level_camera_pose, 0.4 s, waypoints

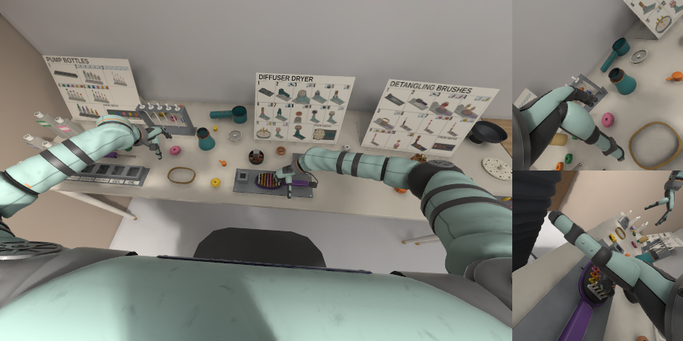R 105 660 320, 0 100 0, -100 0 8, 2, tips 104 16 35, 16 28 63, 4 33 68. L -349 518 403, 0 100 -1, -8 -1 -100, 81, tips 13 10 103, 18 -89 104, 3 -89 105. Base. Camera 694, 0 87 50, 100 0 0
R526665330500600500400500508002t500500500i500500500m500500500 L413629351500600499492499400081t500500500i500500500m500500500 B500500500

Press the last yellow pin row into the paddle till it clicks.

R524665330500600500400500508000m501496494
